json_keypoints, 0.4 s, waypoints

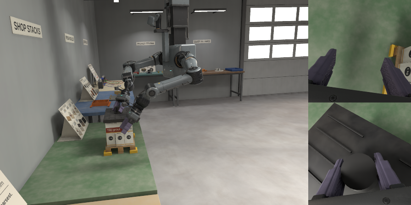R 572 185 271, 56 35 -75, 54 -84 1, 51. L 601 489 225, 61 -7 -79, -11 -99 0, 80. Base. Camera 875 1823 688, -33 -92 -22, -94 34 -4
{"right": {"points": [504.9, 142.6, 361.1, 552.6, 214.7, 270.6, 591.0, 154.6, 271.0]}, "left": {"points": [527.5, 497.4, 319.9, 595.4, 439.0, 225.6, 606.7, 538.7, 225.4]}, "base": [0.0, 0.0, 0.000]}

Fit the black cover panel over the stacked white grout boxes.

{"right": {"points": [505.2, 143.1, 351.5, 549.7, 221.3, 261.2, 595.2, 147.9, 261.3]}, "left": {"points": [528.1, 497.8, 320.3, 595.8, 439.1, 226.0, 607.5, 538.8, 225.8]}, "base": [0.6, -0.1, 0.000]}
